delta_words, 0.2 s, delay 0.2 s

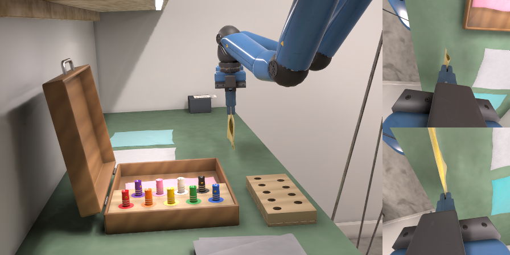R 128 275 1643, 0 100 0, -100 0 7, 2. L 114 275 1443, 0 100 0, -100 0 7, 2. Base. Camera 449, -1 22 98, 100 4 0

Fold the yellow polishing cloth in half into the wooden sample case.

R left 17 up 3 near 39 tipnear 1 cw 9 close 1 L left 51 up 2 near 34 cw 10 close 2 B500500500
